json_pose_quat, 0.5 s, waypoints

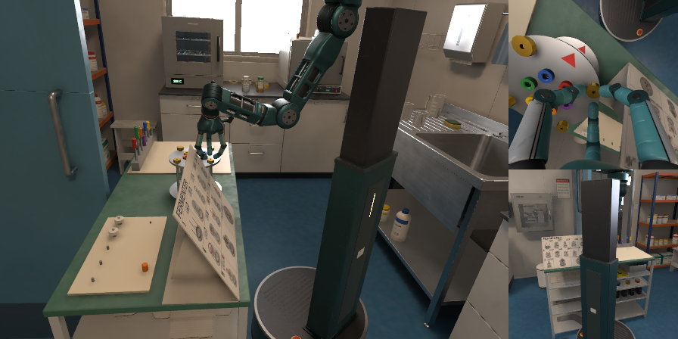R 315 339 191, 0 0 -100, -86 50 0, 26, tips 0 -23 152, 17 10 151, -19 11 151. Base. Camera -578 985 655, 65 -63 -43, -68 -73 5
{"arm": {"position": [0.315, 0.339, 0.191], "rotation": [0.000, -0.498, 0.867, -0.002], "gripper": 0.026, "thumb": [0.000, -0.023, 0.152], "index": [0.017, 0.010, 0.151], "middle": [-0.019, 0.011, 0.151]}, "base": [0.000, 0.000, 0.000]}

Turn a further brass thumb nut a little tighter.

{"arm": {"position": [0.364, 0.348, 0.211], "rotation": [0.000, -0.632, 0.775, -0.002], "gripper": 0.032, "thumb": [0.000, -0.024, 0.153], "index": [0.021, 0.012, 0.152], "middle": [-0.022, 0.012, 0.152]}, "base": [0.000, 0.000, 0.001]}
